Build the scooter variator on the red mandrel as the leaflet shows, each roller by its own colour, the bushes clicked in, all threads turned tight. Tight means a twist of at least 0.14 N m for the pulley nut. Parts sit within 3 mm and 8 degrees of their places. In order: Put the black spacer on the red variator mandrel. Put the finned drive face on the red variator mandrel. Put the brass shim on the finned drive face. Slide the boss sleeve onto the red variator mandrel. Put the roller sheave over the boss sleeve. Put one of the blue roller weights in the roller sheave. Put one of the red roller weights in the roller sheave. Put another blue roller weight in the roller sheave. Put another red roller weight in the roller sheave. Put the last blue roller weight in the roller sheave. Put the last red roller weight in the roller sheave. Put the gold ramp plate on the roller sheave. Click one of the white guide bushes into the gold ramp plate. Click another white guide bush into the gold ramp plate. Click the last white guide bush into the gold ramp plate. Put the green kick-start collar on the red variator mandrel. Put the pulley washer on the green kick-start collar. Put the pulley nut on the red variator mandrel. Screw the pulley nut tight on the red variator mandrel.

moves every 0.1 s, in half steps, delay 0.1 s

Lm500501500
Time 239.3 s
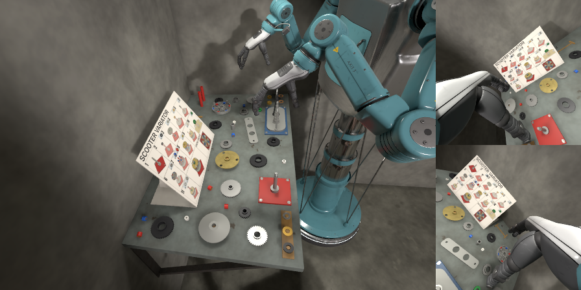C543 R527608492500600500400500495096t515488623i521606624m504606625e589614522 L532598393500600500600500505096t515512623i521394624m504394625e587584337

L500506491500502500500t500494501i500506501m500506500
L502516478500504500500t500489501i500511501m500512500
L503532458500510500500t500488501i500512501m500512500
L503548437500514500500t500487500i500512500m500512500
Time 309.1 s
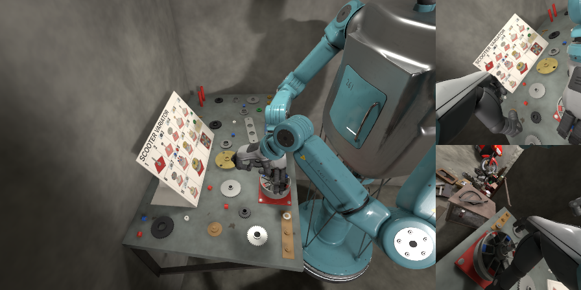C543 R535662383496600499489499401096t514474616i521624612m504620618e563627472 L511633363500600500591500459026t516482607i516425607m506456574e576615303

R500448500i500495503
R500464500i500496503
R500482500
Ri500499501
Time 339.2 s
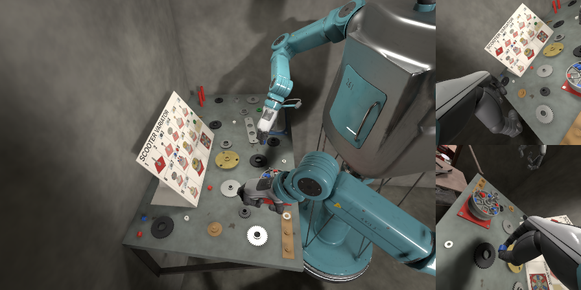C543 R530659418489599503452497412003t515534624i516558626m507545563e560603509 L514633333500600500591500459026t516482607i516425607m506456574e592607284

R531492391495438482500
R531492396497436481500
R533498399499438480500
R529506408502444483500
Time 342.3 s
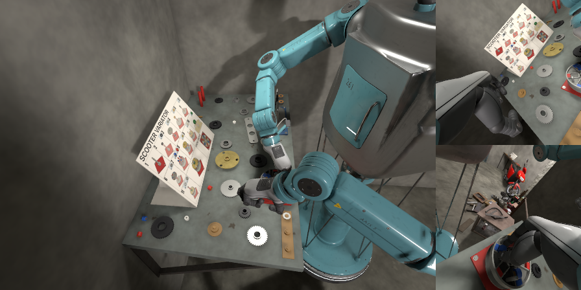C543 R541668385509600500523498403006t515532625i516560626m507545563e543605475 L514633333500600500591500459026t516482607i516425607m506456574e592607284

Ri499504500m500500502
Rm500500504
Rm500499504
Rm499499507
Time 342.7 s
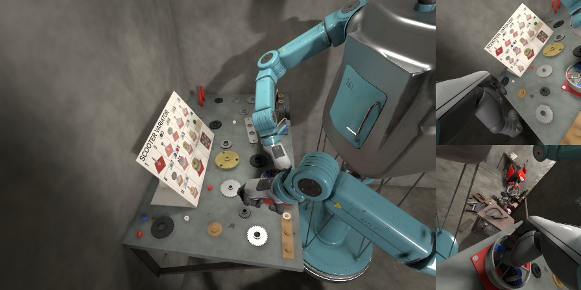C543 R541668385509600500524498403010t515529625i515564626m507544566e543605475 L514633333500600500591500459026t516482607i516425607m506456574e592607284

R500498500
R500484500m499500505
R500464500m500500502
R500438500m500500502
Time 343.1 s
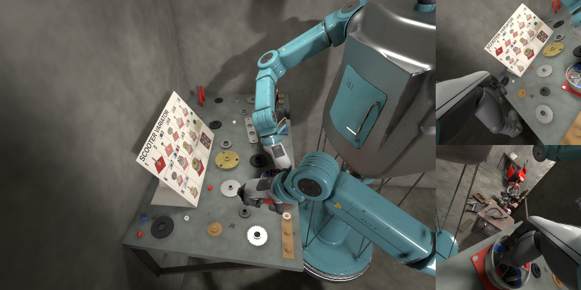C543 R541666385509600500524498403010t515529625i515565626m506543572e542603476 L514633333500600500591500459026t516482607i516425607m506456574e592607284

R500418500m500500502e479456511
R500408500
R500410500
R500428500
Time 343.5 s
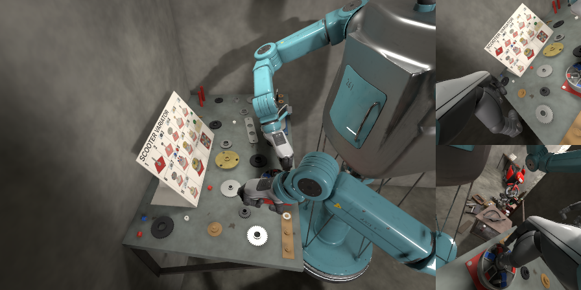C543 R541649385509600500523498403010t515529625i515565626m506543574e538594478 L514633333500600500591500459026t516482607i516425607m506456574e592607284

R500452500
R500476500
hold
hold
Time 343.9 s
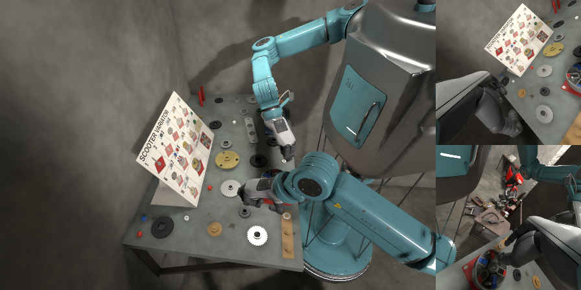C543 R541640385509600501523498403010t515529625i515565626m506543574e537591478 L514633333500600500591500459026t516482607i516425607m506456574e592607284

R500500500
hold
B500502495
B499505485
B499509473
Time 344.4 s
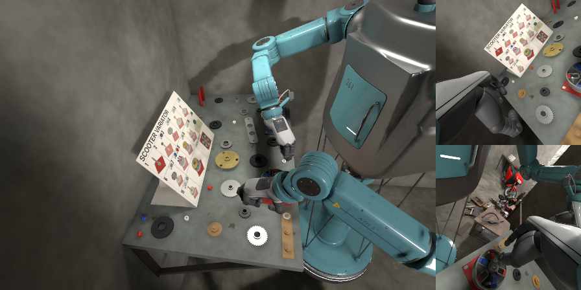C543 R541640386509600500522498402010t515529625i515565626m506543574e539591479 L512633334500600500590500457026t516482607i516425607m506456574e590607284

B499512462
B499516452
B499519443
B499522435
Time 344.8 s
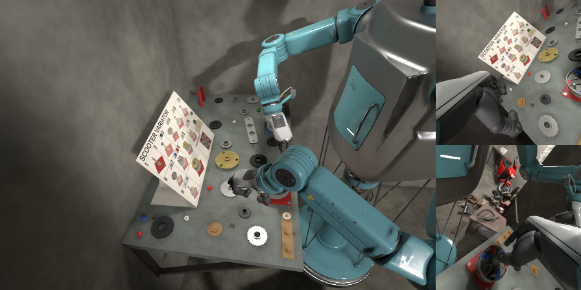C543 R540640391509600499508498400010t515529625i515565626m506543574e551591483 L505633344500600500583500445026t516482607i516425607m506456574e575607283

B499523430
B499524426
B499525423
B499526422
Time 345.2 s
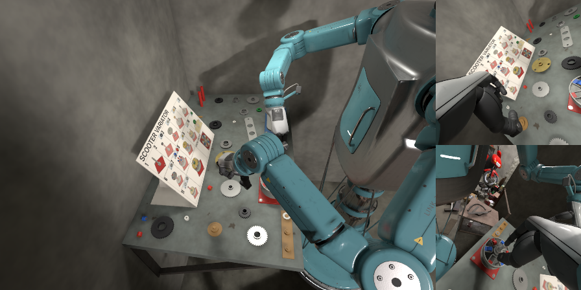C543 R540640399509600497485498401010t515529625i515565626m506543574e572591486 L495633361501600500569500428026t516482607i516425607m506456574e550607286

L500500500501500502500 B499525424
B499524428
B499522433
B499520439
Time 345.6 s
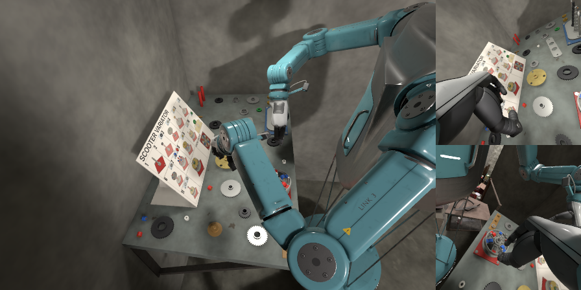C543 R542640406508600495464498407010t515529625i515565626m506543574e592591485 L490633379500600500551500414026t516482607i516425607m506456574e527607294

B499518446
B499515456
B499511467
B499507478
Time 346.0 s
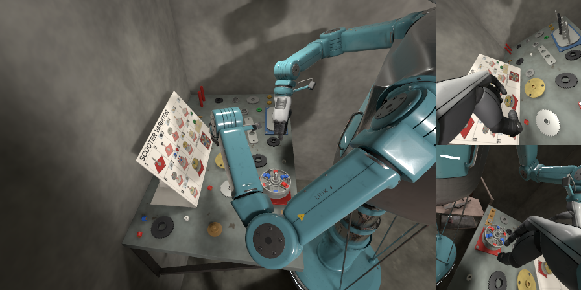C543 R544640411507600494451498413010t515529625i515565626m506543574e605591482 L489633391500600500539500408026t516482607i516425607m506456574e514607302

B499503489
hold
hold
hold
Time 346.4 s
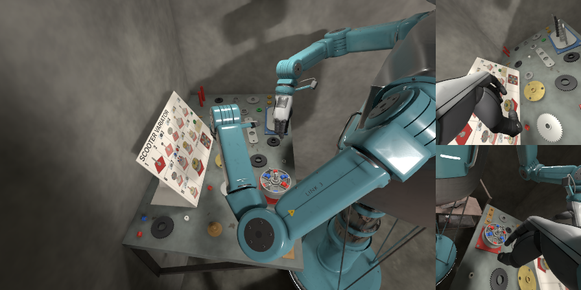C543 R545640412507600494450498414010t515529625i515565626m506543574e607591481 L489633393500600500537500407026t516482607i516425607m506456574e512607303

hold
R500502500 L500502500
R500510500e503526496 L500510500e498510501
R500526500e503554494 L500526500e497524499
R500540500e503570494 L500542500e495536498
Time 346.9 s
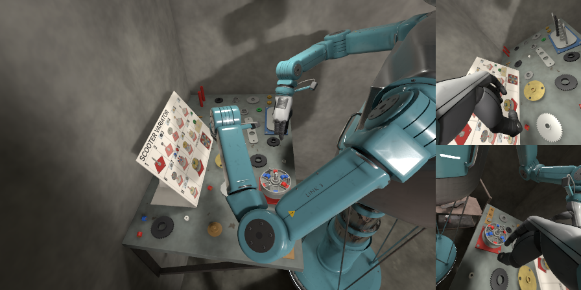C543 R545643411507600494450498414010t515529625i515565626m506543574e607597481 L489635393500600500537500407026t516482607i516425607m506456574e512609303

R500550500e502574495 L498552501e496544497
R500556500e502576495 L500556500e497548499
R498554501500500500500e501570497 L500552500e497546499
R500546500e499562498 L500544500e496542500
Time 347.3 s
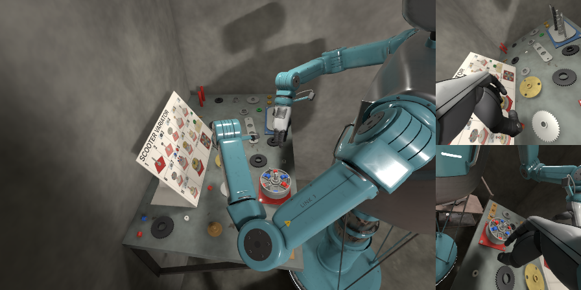C543 R545654412507600494450498414010t515529625i515565626m506543574e607612480 L489647393500600500537500407026t516482607i516425607m506456574e512619302

R500542500e498556501 L500540500e494540501
R500542500e498556501 L500542500e493540499
R500542500e497558499 L500542500e493542499
R500542500e497558499 L500542500e493542499
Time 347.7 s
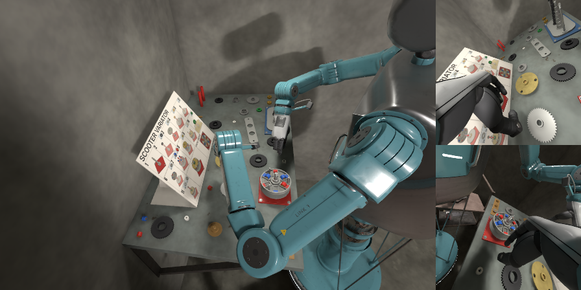C543 R545663412507600494450498414010t515529625i515565626m506543574e607624480 L489656393500600500537500407026t516482607i516425607m506456574e511628302

R500538500e496558500 L500540500e493540499
R500534500e494556501 L500534500e491538500
R500522500e494546501 L500522500e489530501
Re497526499
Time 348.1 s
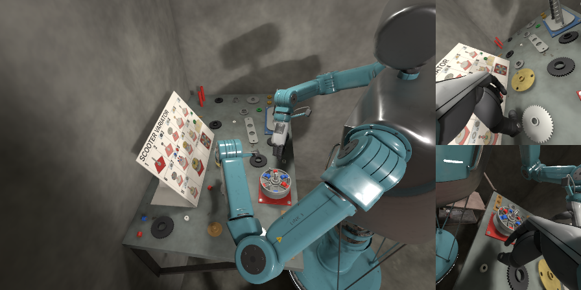C543 R545670412507600494450498414010t515529625i515565626m506543574e606636480 L489663393500600500537500407026t516482607i516425607m506456574e509636302

hold
hold
hold
L500502500
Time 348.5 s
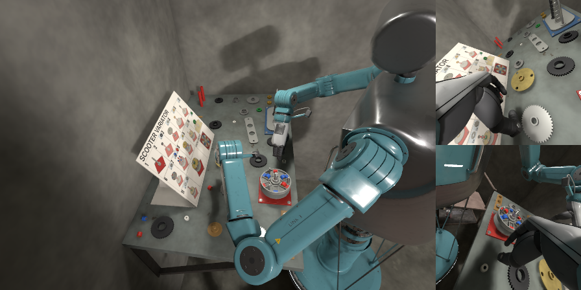C543 R545670412507600494450498414010t515529625i515565626m506543574e606637480 L489663393500600500537500407026t516482607i516425607m506456574e509636302

hold
Lt501502505i499496507
Lt502510513i498486515
Lt502521516i499476515
Lt499525511i500479508
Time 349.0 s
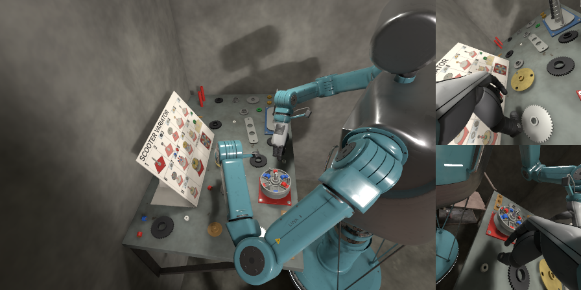C543 R545670412507600494450498414010t515529625i515565626m506543574e606637480 L489663393500600500537500407037t518488616i514414620m506456574e509636302

Lt500520504i501489502
Lt499510500i501494499
Lt498505499
Li500497500
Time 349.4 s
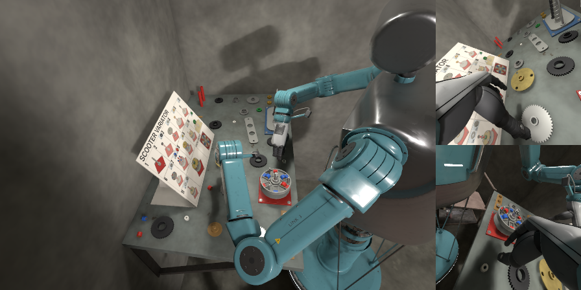C543 R545670412507600494450498414010t515529625i515565626m506543574e606637480 L489663393500600500537500407069t517511623i515396624m506456574e509636302

hold
hold
hold
hold
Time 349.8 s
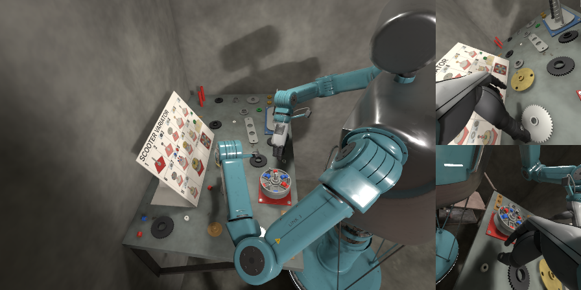C543 R545670412507600494450498414010t515529625i515565626m506543574e606637480 L489663393500600500537500407072t516512623i515394624m506456574e509636302

L488502486499500503500t500490502i500510502
L473502469499502503500t500484502i500516502
L454504447498504505500t500484501i500516501
L441504431497504508500t500489500i500511500
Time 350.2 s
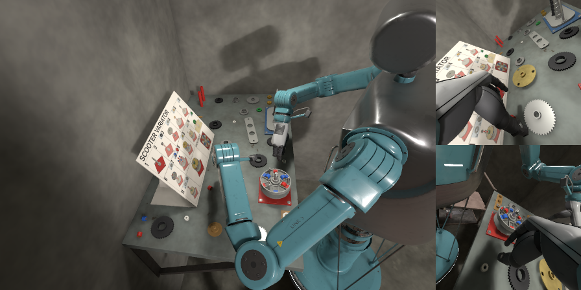C543 R545670412507600494450498414010t515529625i515565626m506543574e606637480 L484663387498600500536501407051t516498625i515409626m506456574e509632296

L433504420497504511500t500490500i500511500
L430504417498506513500t500487500i500512500
L427506416498506513500t500487500i500511500
L424506416497506511500t500490500i500512500
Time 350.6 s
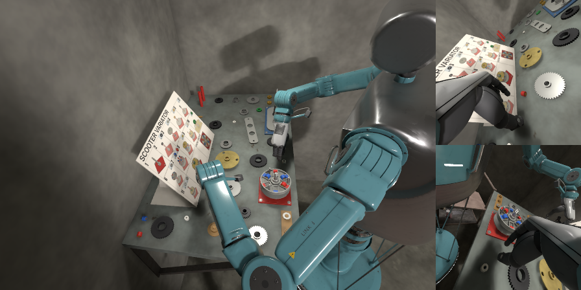C543 R545670412507600494450498414010t515529625i515565626m506543574e606637480 L469664369489599498532502405030t516484625i515423626m506456574e513620283

L423506418497506511500t500491500i500511500
L421506422498506513500t500491500i500506500
L415508429498506514500t500500499i500503499
L409508435497506515500t500496499i501507499m500500498
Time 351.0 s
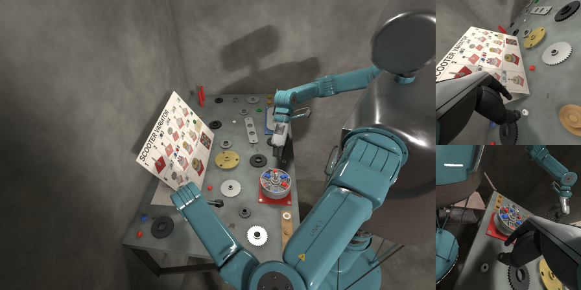C543 R545670412507600494450498414010t515529625i515565626m506543574e606637480 L452665353481598497528503404016t516475625i515432625m506456574e514612279

L404508446496506518500t499500500i500501500m500501500
L399510458497508520500t500495500i500503500m500500499
L395514476497510520500t500492499i500505499m500500497
L394516492497510520500t500499500i499499500m500500501
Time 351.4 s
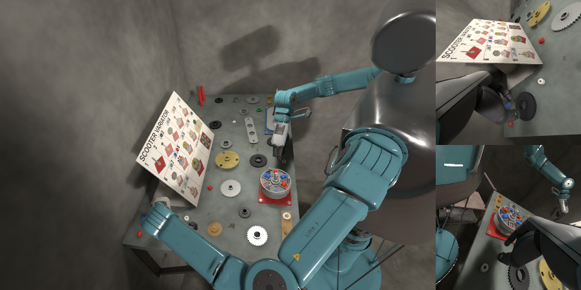C543 R545670412507600494450498414010t515529625i515565626m506543574e606637480 L430667343468595497522505403010t515472624i516437625m507456572e510622287

L402526502497508520500t500501500
L419534504496506518500
L450538504497504511500i500498500
L477534503498502505500
